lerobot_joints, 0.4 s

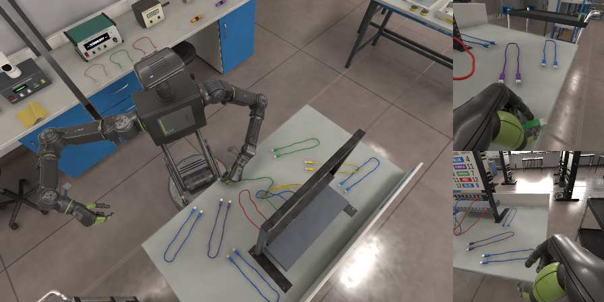R joints 85 108 -82 103 138 -65 -11, 330 -421 287, -12 63 -77, 98 18 0, 14, tips 15 26 124, 15 67 125, 6 44 74, -10 40 66, -22 39 60. L joints 0 52 -34 117 76 -39 9, 311 110 17, -30 -57 -76, -88 47 0, 3, tips 15 -33 125, 16 -59 126, 6 -44 74, -10 -40 66, -22 -39 60. Torso joints 450. Base. Camera 859 -54 1322, -47 17 -87, 44 90 -6
{"right_j1.pos": 84.6, "right_j2.pos": 107.9, "right_j3.pos": -82.4, "right_j4.pos": 102.8, "right_j5.pos": 137.9, "right_j6.pos": -65.0, "right_j7.pos": -11.5, "right_grip.pos": 15, "right_thumb_x.pos": 14.8, "right_thumb_y.pos": 26.4, "right_thumb_z.pos": 124.0, "right_index_x.pos": 15.3, "right_index_y.pos": 67.1, "right_index_z.pos": 124.9, "right_middle_x.pos": 6.2, "right_middle_y.pos": 43.9, "right_middle_z.pos": 74.1, "right_ring_x.pos": -10.0, "right_ring_y.pos": 40.2, "right_ring_z.pos": 65.9, "right_little_x.pos": -21.5, "right_little_y.pos": 38.8, "right_little_z.pos": 59.9, "left_j1.pos": 0.2, "left_j2.pos": 52.2, "left_j3.pos": -33.7, "left_j4.pos": 116.6, "left_j5.pos": 76.1, "left_j6.pos": -39.5, "left_j7.pos": 9.3, "left_grip.pos": 3, "left_thumb_x.pos": 15.2, "left_thumb_y.pos": -33.0, "left_thumb_z.pos": 124.5, "left_index_x.pos": 15.7, "left_index_y.pos": -59.0, "left_index_z.pos": 125.8, "left_middle_x.pos": 6.0, "left_middle_y.pos": -43.6, "left_middle_z.pos": 74.1, "left_ring_x.pos": -9.7, "left_ring_y.pos": -39.9, "left_ring_z.pos": 65.6, "left_little_x.pos": -21.5, "left_little_y.pos": -38.6, "left_little_z.pos": 59.6, "t1.pos": 449.5, "forward.pos": 0.0, "left.pos": 0.0, "turn_left.pos": 0.0}

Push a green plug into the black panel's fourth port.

{"right_j1.pos": 84.6, "right_j2.pos": 107.9, "right_j3.pos": -82.4, "right_j4.pos": 102.8, "right_j5.pos": 137.9, "right_j6.pos": -65.0, "right_j7.pos": -11.4, "right_grip.pos": 15, "right_thumb_x.pos": 14.9, "right_thumb_y.pos": 26.8, "right_thumb_z.pos": 124.0, "right_index_x.pos": 14.7, "right_index_y.pos": 67.2, "right_index_z.pos": 124.8, "right_middle_x.pos": 6.2, "right_middle_y.pos": 43.7, "right_middle_z.pos": 73.5, "right_ring_x.pos": -10.1, "right_ring_y.pos": 40.2, "right_ring_z.pos": 65.7, "right_little_x.pos": -21.3, "right_little_y.pos": 38.8, "right_little_z.pos": 60.0, "left_j1.pos": 0.2, "left_j2.pos": 51.9, "left_j3.pos": -33.9, "left_j4.pos": 116.0, "left_j5.pos": 76.3, "left_j6.pos": -39.3, "left_j7.pos": 8.6, "left_grip.pos": 0, "left_thumb_x.pos": 15.6, "left_thumb_y.pos": -41.1, "left_thumb_z.pos": 122.3, "left_index_x.pos": 16.5, "left_index_y.pos": -52.3, "left_index_z.pos": 123.6, "left_middle_x.pos": 6.0, "left_middle_y.pos": -43.7, "left_middle_z.pos": 69.2, "left_ring_x.pos": -9.6, "left_ring_y.pos": -40.2, "left_ring_z.pos": 60.5, "left_little_x.pos": -20.5, "left_little_y.pos": -40.0, "left_little_z.pos": 55.6, "t1.pos": 449.5, "forward.pos": -0.1, "left.pos": 0.0, "turn_left.pos": 0.0}
